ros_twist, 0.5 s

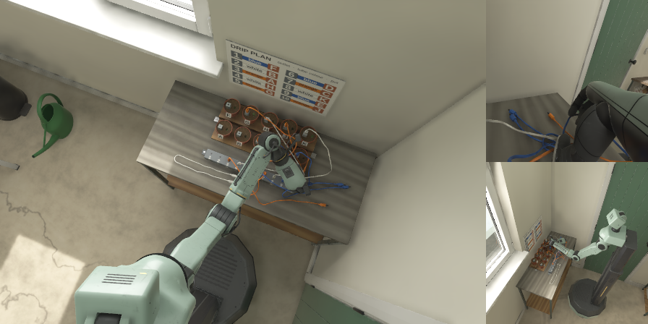R 574 -280 101, 10 -45 -89, -76 -61 22, 25, tips 22 25 127, 22 86 131, 8 52 89, -13 49 80. Base. Camera 230 -150 1519, 22 10 -97, 38 -93 0

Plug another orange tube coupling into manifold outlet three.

twist: {linear: {x: 0.002, y: 0.012, z: 0.001}, angular: {x: 0.00, y: 0.00, z: 0.00}}
gripper: {position: 0.012}
thumb: {thumb_x: 0.002, thumb_y: 0.000, thumb_z: 0.005}
index: {index_x: 0.000, index_y: 0.000, index_z: 0.000}
middle: {middle_x: 0.000, middle_y: 0.000, middle_z: 0.000}
ring: {ring_x: 0.000, ring_y: 0.000, ring_z: 0.000}
cmd_vel: {linear: {x: 0.000, y: 0.000}, angular: {z: -0.002}}
